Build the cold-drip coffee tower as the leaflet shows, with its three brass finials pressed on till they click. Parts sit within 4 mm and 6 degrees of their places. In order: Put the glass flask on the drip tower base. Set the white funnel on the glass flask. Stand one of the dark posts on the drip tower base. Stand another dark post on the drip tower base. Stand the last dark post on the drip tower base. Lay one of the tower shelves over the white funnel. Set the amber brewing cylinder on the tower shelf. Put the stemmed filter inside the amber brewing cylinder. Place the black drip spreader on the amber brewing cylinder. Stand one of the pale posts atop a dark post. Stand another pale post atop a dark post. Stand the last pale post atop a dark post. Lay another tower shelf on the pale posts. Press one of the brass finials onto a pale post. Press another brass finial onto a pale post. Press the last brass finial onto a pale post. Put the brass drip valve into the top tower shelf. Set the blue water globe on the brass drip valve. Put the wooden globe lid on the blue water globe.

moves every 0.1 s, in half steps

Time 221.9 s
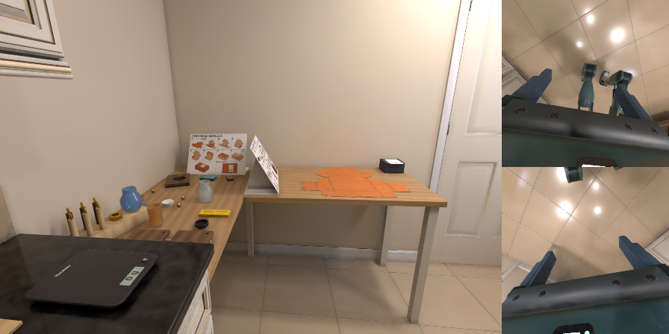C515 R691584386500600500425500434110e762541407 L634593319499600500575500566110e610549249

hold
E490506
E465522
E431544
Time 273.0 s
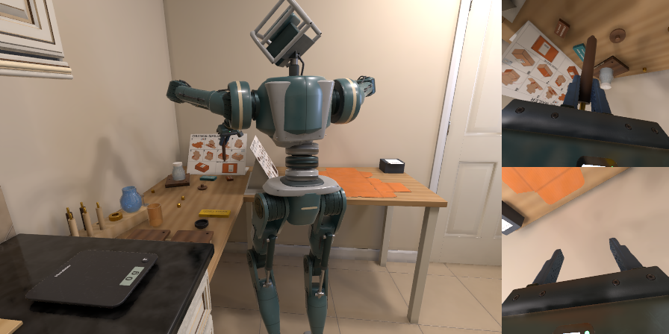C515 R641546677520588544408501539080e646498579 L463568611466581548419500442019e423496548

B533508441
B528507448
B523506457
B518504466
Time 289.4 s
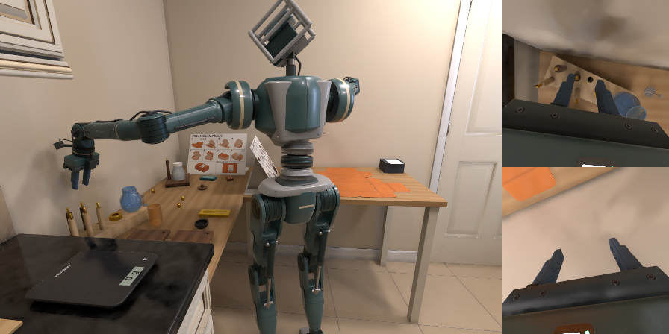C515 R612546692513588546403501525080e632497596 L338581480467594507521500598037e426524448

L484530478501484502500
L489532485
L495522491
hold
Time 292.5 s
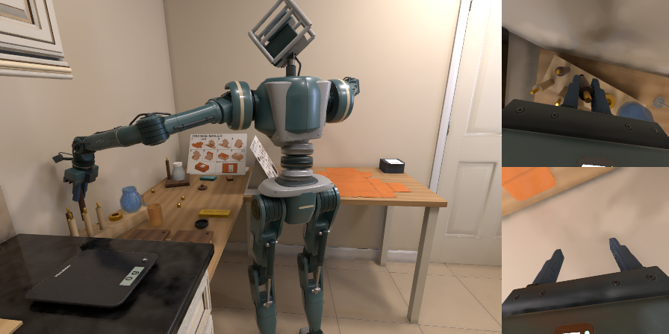C515 R612546692513588546403501525080e632498596 L337588478466594506517500599019e425525449

L511418561500508500500e496486501
L516444587500510500500e484488516
L518474608500510500500e477488526
L518496614500510500500e475492533
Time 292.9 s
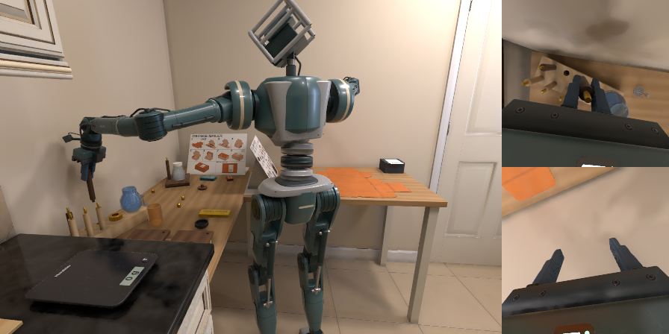C515 R612546692513588546403501525080e632497596 L340576494466594507523501597019e423522451

L520508615500510500500
L520510613502510499500
L522512615502510499500
L522514615500510500500
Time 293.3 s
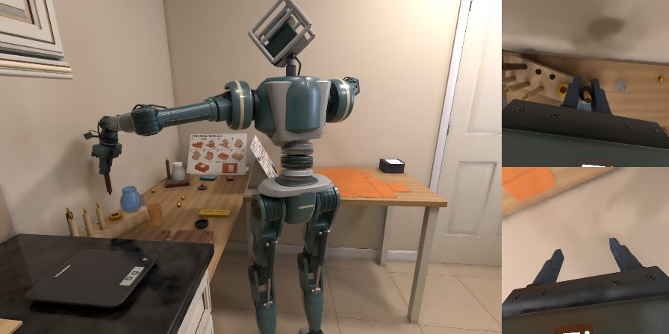C515 R612546692513588546403501525080e632497596 L344577518467594510530500595019e417519460

L522512613500510500500
L522512615500510500500
L524512612502510499500
L526512612502512499500
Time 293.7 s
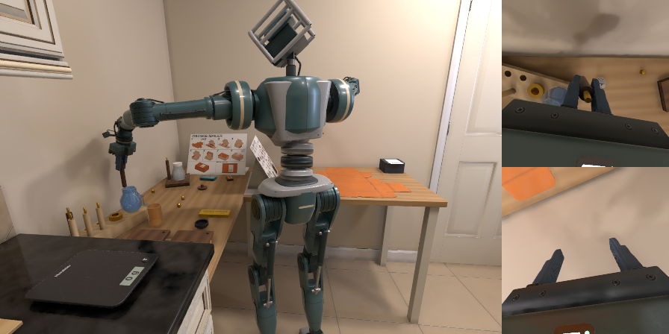C515 R612546692513588546403501525080e632497596 L349580541468594512537501593019e410514475

L532510612500512500500
L536510610500510500500
L543512608500510500500
Re500500500 L547512607502510499500e495484582
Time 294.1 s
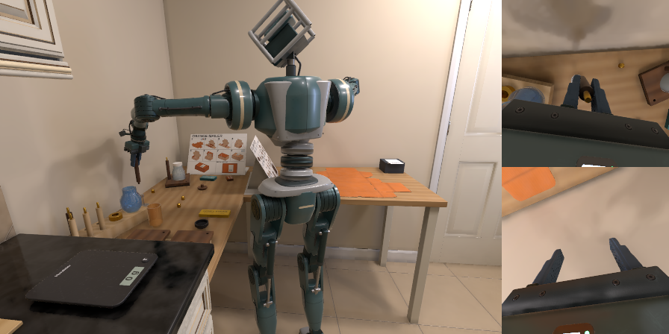C515 R612546692513588546403501525080e632497596 L357582564469594514544501590019e407511492

L554512602502510499500e500484578
L556508602501510502500
L559512599500510500500
L560512600500510500500
